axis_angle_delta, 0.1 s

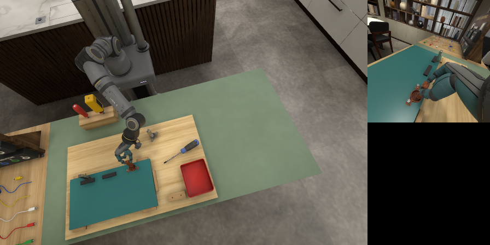R 651 -25 954, 50 0 -87, 0 -100 0, 6, tips 13 25 105, 13 52 106, 5 37 62. Base. Camera 920 246 1774, -43 4 -90, 25 96 -8

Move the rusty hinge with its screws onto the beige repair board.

position: 0.0 0.1 0.2; gripper: 0.0; thumb: 0.1 1.4 -0.4; index: 0.2 -1.1 -0.4; middle: 0.0 0.0 -0.3
base: 0.0 0.0 0.0
